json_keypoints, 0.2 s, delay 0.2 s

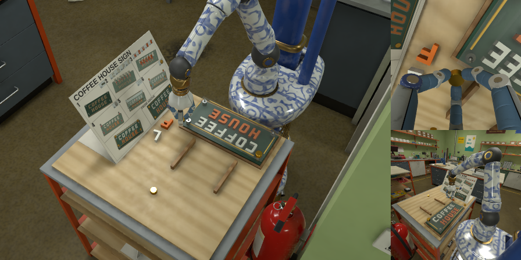R 447 -143 83, 1 0 -100, -2 100 0, 19, tips 0 -17 146, 16 9 146, -15 9 145. Base. Camera 1220 398 1209, -53 -33 -79, -54 84 1
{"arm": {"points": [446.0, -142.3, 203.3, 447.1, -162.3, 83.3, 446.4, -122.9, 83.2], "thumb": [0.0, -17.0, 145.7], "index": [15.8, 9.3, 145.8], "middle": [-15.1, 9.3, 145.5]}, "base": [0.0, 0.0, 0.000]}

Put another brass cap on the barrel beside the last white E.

{"arm": {"points": [418.8, -130.0, 200.3, 420.9, -142.1, 80.3, 415.0, -118.3, 80.3], "thumb": [0.0, -7.0, 141.7], "index": [2.9, 2.2, 138.8], "middle": [-4.1, 2.3, 139.5]}, "base": [0.0, 0.2, 0.000]}
